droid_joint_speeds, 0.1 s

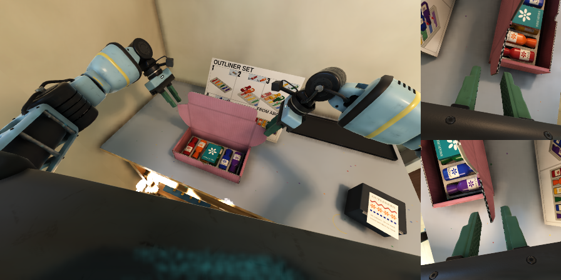R joints 93 35 -79 91 -89 75 -25, 524 -109 192, 6 37 -93, 98 -19 -1, 28. L joints 91 31 -67 44 103 -93 -90, 605 270 189, -10 -53 -84, -98 19 0, 28. Torso joints 493. Base. Head 12 51. Camera 121 16 590, 61 13 -78, 21 -98 0

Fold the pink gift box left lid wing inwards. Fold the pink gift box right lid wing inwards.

[-0.07, -0.07, -0.04, -0.08, -0.06, -0.07, -0.01, 0.75, -0.12, -0.01, 0.01, 0.10, -0.03, 0.12, 0.05, 0.74, 0.000, 0.000, 0.000, 0.00, 0.00, 0.00]
